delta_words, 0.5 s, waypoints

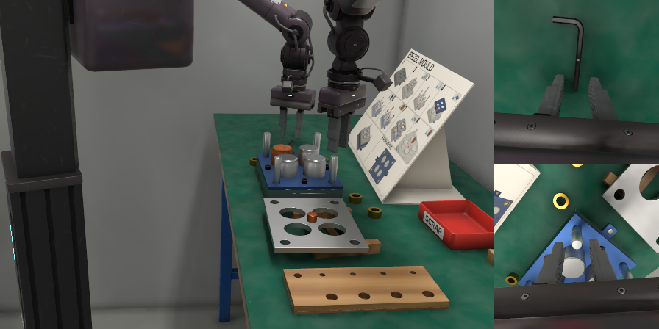R 201 361 1078, 0 100 0, -63 0 -77, 30. L 135 452 1432, 0 100 0, -93 0 36, 30. Base. Camera 488, 1 36 93, 100 -4 0

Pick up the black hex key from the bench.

R right 1 up 1 near 1 L down 24 tipaway 0 close 14 B500500500
